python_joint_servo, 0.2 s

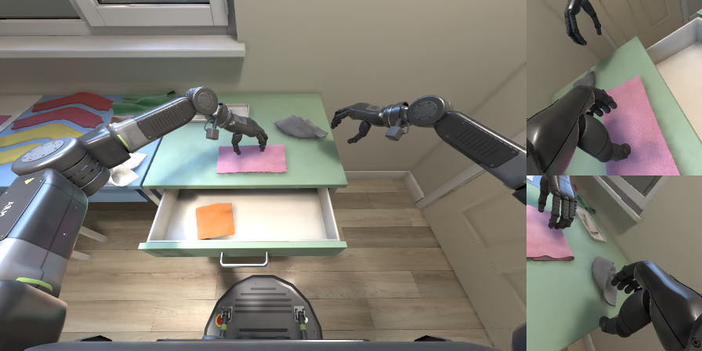R joints 75 60 -71 88 102 -39 -28, 599 -265 870, 22 21 -95, 69 65 30, 57, tips 15 11 124, 21 83 125, 4 83 125, -13 83 122, -27 86 109. L joints 82 28 -80 74 103 -57 -42, 571 44 819, 1 -6 -100, -20 98 -6, 65, tips 15 -7 124, 21 -87 126, 4 -87 125, -13 -87 121, -28 -90 109. Torso joints 215. Base. Head 0 48. Camera 130 -1 1290, 58 0 -82, 0 -100 0
right.servo_j([1.311, 1.055, -1.232, 1.541, 1.786, -0.681, -0.494])
right.gripper.move(0.057)
right.move_thumb(0.015, 0.011, 0.124)
right.move_index(0.021, 0.083, 0.125)
right.move_middle(0.004, 0.083, 0.125)
right.move_ring(-0.013, 0.083, 0.122)
right.move_little(-0.027, 0.086, 0.109)
left.servo_j([1.433, 0.495, -1.396, 1.293, 1.792, -0.988, -0.733])
left.gripper.move(0.065)
left.move_thumb(0.015, -0.007, 0.124)
left.move_index(0.021, -0.087, 0.126)
left.move_middle(0.004, -0.087, 0.125)
left.move_ring(-0.013, -0.087, 0.121)
left.move_little(-0.028, -0.090, 0.109)
torso.move(0.215)
base.move(0.000, 0.000, 0.000)
head.move(0.000, 0.837)

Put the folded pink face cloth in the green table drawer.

right.servo_j([1.331, 1.016, -1.217, 1.442, 1.827, -0.765, -0.572])
right.gripper.move(0.058)
right.move_thumb(0.015, 0.010, 0.124)
right.move_index(0.021, 0.084, 0.125)
right.move_middle(0.004, 0.084, 0.125)
right.move_ring(-0.013, 0.085, 0.122)
right.move_little(-0.027, 0.086, 0.110)
left.servo_j([1.432, 0.400, -1.404, 1.164, 1.811, -1.070, -0.863])
left.gripper.move(0.066)
left.move_index(0.021, -0.088, 0.125)
left.move_ring(-0.013, -0.088, 0.121)
left.move_little(-0.028, -0.089, 0.109)
head.move(-0.002, 0.837)
